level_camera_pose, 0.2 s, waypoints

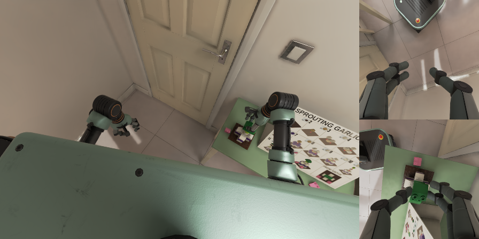R 361 672 298, -7 100 7, 30 -4 95, 30, tips 0 -21 145, 12 30 147, -12 21 147. L -254 663 256, 0 100 0, -86 0 -52, 42, tips 0 30 146, 12 -29 147, -12 -28 146. Base. Camera 1571, 0 90 43, 100 0 0
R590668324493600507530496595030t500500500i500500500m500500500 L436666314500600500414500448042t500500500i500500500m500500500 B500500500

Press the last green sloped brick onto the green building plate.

R590668324493599507529495595015t500508497m500486495 L437666314t500499500
